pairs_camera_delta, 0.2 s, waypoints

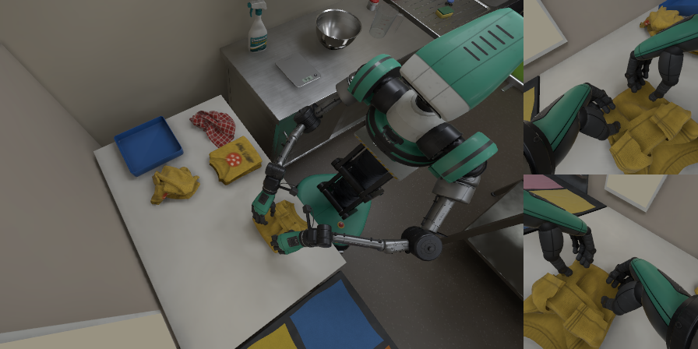R 29 181 1060, 19 61 77, -68 65 -35, 26, tips 15 26 124, 21 68 125, 4 67 125, -13 67 122, -27 69 110. L 78 249 1032, -15 13 98, 94 -29 18, 25, tips 15 -27 124, 21 -68 125, 4 -67 125, -13 -67 122, -28 -69 109. Base. Camera 1916, 5 -43 -90

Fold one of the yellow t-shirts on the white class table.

R: position x=+3 y=+1 z=+6 grip=-21 thumb thumb_x=+0 thumb_y=+11 thumb_z=+0 index index_x=+0 index_y=-11 index_z=+0 middle middle_x=+0 middle_y=-11 middle_z=+0 ring ring_x=+0 ring_y=-5 ring_z=+0 little little_x=+0 little_y=-6 little_z=-1 | L: position x=+2 y=+2 z=+5 grip=-20 thumb thumb_x=+0 thumb_y=-9 thumb_z=+0 index index_x=+0 index_y=+10 index_z=+0 middle middle_x=+0 middle_y=+11 middle_z=+0 ring ring_x=+0 ring_y=+8 ring_z=+0 little little_x=+0 little_y=+8 little_z=+0 | base forward=+0 left=+0 turn_left=+0.0
